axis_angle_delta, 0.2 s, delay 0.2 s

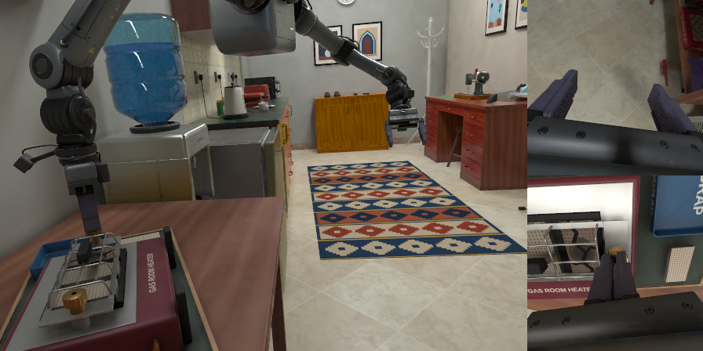R -140 -651 135, 0 0 -100, -71 70 0, 7. L 444 138 139, 14 -73 -67, -99 -17 -3, 94. Base. Camera 403 -1167 378, -33 91 -25, 94 32 -8

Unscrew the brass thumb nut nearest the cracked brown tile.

right position: -0.1 0.3 -0.6; rotation: 0.00 0.00 1.00 52.9; gripper: 0.8
left position: -0.1 0.1 0.0; rotation: 0.91 0.41 -0.01 0.1
base: 0.0 0.0 0.0
